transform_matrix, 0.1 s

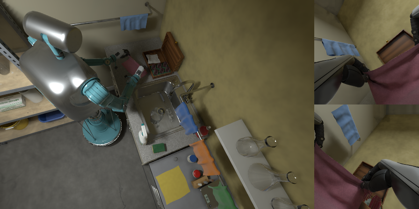R 571 -98 100, 79 21 -58, 59 0 81, 0, tips 16 42 125, 22 50 126, 5 46 125. L 574 101 98, 79 -21 -58, -59 0 -80, 0, tips 14 -56 118, 23 -53 125, 4 -54 125. Base. Camera -127 -641 1278, 39 16 -91, 65 -75 15
right matrix: -0.166 0.592 0.789 0.571 0.978 -0.001 0.207 -0.098 0.124 0.806 -0.578 0.100; gripper: 0.000; thumb: 0.016 0.042 0.125; index: 0.022 0.050 0.126; middle: 0.005 0.046 0.125
left matrix: -0.173 -0.595 0.785 0.574 -0.977 0.004 -0.213 0.101 0.124 -0.804 -0.582 0.098; gripper: 0.000; thumb: 0.014 -0.056 0.118; index: 0.023 -0.053 0.125; middle: 0.004 -0.054 0.125
base: 0.000 0.000 0.000

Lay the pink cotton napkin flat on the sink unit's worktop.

right matrix: -0.159 0.640 0.752 0.554 0.979 0.002 0.205 -0.097 0.130 0.768 -0.627 0.085; thumb: 0.019 0.075 0.107; index: 0.018 0.027 0.113; middle: 0.005 0.035 0.119
left matrix: -0.157 -0.643 0.750 0.560 -0.978 -0.005 -0.209 0.103 0.138 -0.766 -0.628 0.085; thumb: 0.018 -0.069 0.111; index: 0.019 -0.033 0.115; middle: 0.005 -0.043 0.120
